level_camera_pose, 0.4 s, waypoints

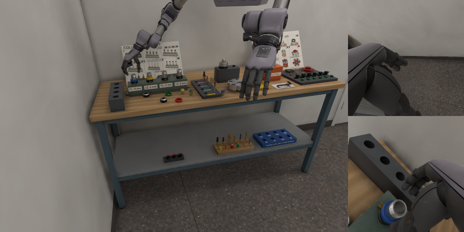R -280 385 1263, 1 100 0, -90 1 -44, 60, tips 15 9 125, 24 84 126, 5 84 126, -11 40 61, -27 38 55. L 242 272 636, 0 100 0, 57 0 82, 96, tips 15 12 123, 26 -105 124, 5 -106 125, -16 -106 122, -40 -102 103. Base. Camera 1357, -2 49 87, 100 5 0
R430596566501600500410501456060t500500500i500500500m500500500r500500500l500500500 L560568409500600500557500582096t500500500i500500500m500500500r500500500l500500500 B500500500

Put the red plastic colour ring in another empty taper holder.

R432595565501600500412501453064t500498500i500502500m500502500r500500504l500499504
